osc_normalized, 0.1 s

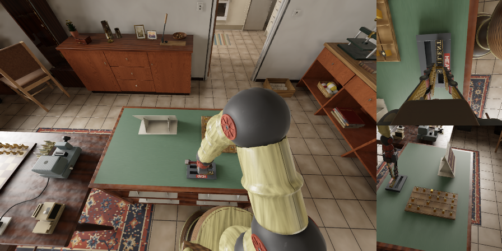R 357 205 68, 11 2 -99, -97 -20 -11, 19. Base. Camera 48 212 940, 58 14 -80, 23 -97 0

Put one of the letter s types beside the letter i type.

[0.000, -0.001, -0.012, 0.000, 0.000, 0.000, 0.78, 0.000, 0.000, 0.000]
